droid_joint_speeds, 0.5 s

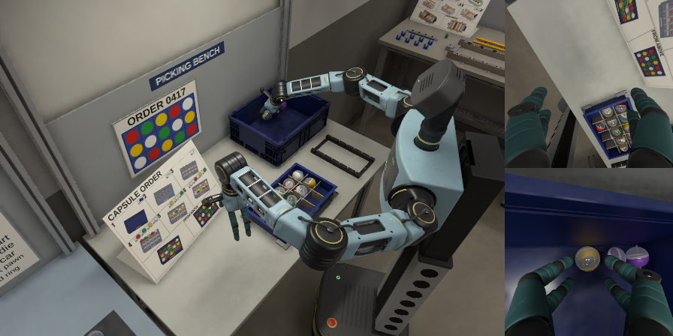R joints 84 50 -103 60 -118 62 -42, 627 -500 82, 30 -44 -85, -47 -84 27, 42, tips 18 -29 131, 19 29 131, -19 29 131, -19 -29 131. L joints 107 43 -101 78 -78 93 -16, 550 254 250, 0 0 -100, 64 -77 0, 112, tips 19 66 131, 19 -66 131, -19 -66 131, -19 66 131. Torso joints 759. Base. Camera 311 874 1160, 19 -66 -72, -96 -28 0

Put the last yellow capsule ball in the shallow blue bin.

[-0.16, -0.21, 0.03, -0.46, 0.09, -0.20, -0.17, 0.63, 0.000, 0.000, 0.000, 0.000, 0.000, 0.000, 0.000, 0.000, 0.000, 0.000, 0.000, 0.000, 0.00, 0.00, 0.00, 0.00, 0.00, 0.00, 0.00, 0.00, 0.000, 0.000, 0.000, 0.000, 0.000, 0.000, 0.000, 0.000, 0.000, 0.000, 0.000, 0.000, 0.000, 0.000, 0.000, 0.000]
